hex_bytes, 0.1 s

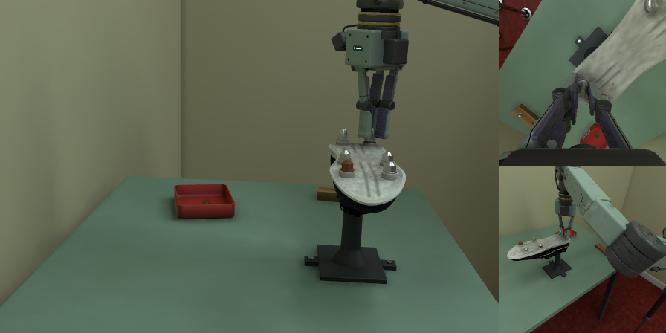R 193 179 963, 0 100 0, -78 0 -62, 13. Base. Camera 399, 1 25 97, 100 -3 0

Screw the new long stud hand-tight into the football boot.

8008008008037FEAA3FFF800800800
